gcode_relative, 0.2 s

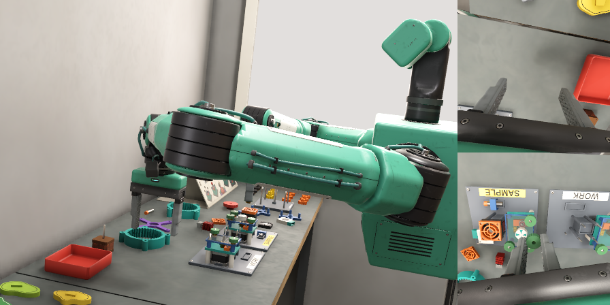R 452 -202 144, 0 -1 -100, -21 98 -1, 21. L 578 161 128, 0 0 -100, 100 0 0, 80. Base. Camera 155 1282 493, 24 -96 -15, -96 -25 10

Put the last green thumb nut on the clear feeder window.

T1 G91 G1 X12.6 Y53.2 Z0.1 A0.2 B0.5 C7.8 S16.7
